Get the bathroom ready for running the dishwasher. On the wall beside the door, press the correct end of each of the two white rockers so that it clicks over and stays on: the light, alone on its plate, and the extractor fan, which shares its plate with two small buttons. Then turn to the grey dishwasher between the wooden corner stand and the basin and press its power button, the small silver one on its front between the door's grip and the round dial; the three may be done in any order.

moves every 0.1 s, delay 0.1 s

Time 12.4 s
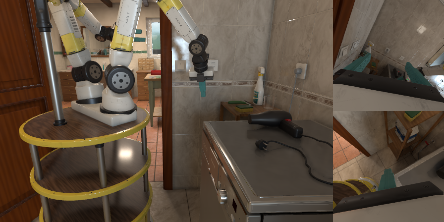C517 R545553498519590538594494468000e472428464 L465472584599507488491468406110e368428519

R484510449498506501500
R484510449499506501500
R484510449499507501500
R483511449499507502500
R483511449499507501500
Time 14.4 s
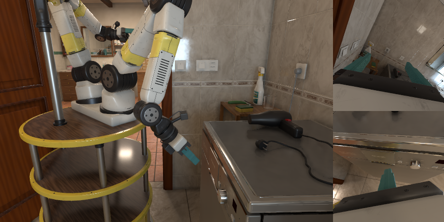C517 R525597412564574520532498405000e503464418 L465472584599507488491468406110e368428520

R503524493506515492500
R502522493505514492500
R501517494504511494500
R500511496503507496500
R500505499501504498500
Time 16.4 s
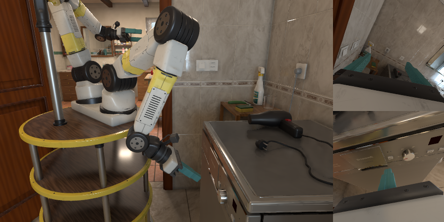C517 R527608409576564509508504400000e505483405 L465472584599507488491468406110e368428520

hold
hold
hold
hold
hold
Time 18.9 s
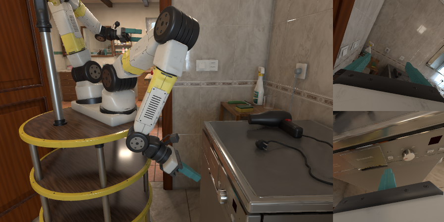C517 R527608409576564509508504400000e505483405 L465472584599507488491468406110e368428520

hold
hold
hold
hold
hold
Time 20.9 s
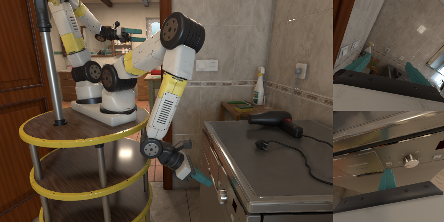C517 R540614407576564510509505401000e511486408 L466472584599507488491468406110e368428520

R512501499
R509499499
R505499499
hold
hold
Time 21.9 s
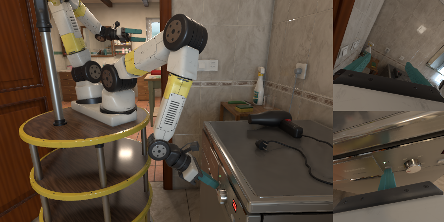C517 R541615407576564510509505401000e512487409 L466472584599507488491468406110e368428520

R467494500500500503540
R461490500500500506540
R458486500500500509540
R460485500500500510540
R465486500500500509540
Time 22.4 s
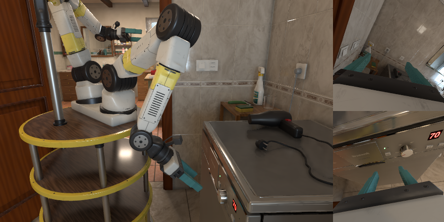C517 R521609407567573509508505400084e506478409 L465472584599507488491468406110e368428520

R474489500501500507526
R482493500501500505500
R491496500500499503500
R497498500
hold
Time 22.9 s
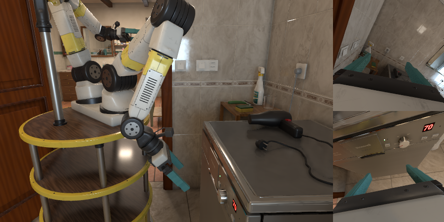C517 R513606407561578510508506401110e503471411 L465472584599507488491468406110e368428520

hold
hold
hold
hold
hold
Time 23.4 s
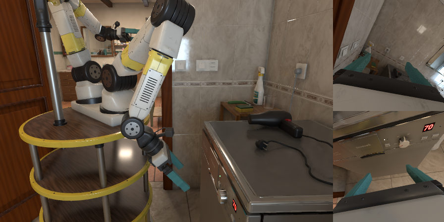C517 R513606407561578510508506401110e503472411 L465472584599507488491468406110e368428520

hold
hold
hold
hold
hold
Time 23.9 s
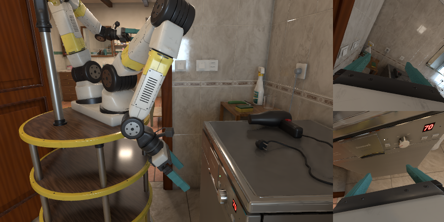C517 R513606407561578510508506401110e503472411 L465472584599507488491468406110e368428520

hold
hold
hold
hold
hold
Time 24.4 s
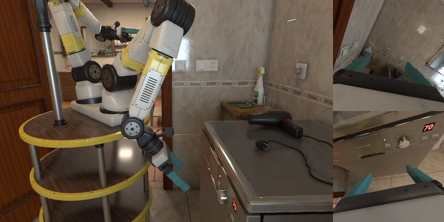C517 R513606407561578510508506401110e503472411 L465472584599507488491468406110e368428520

hold
hold
hold
hold
hold
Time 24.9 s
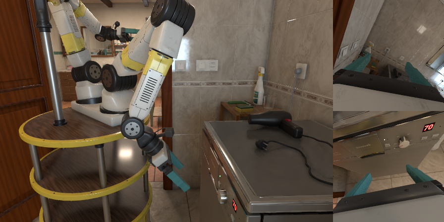C517 R513606407561578510508506401110e503472411 L465472584599507488491468406110e368428520

done
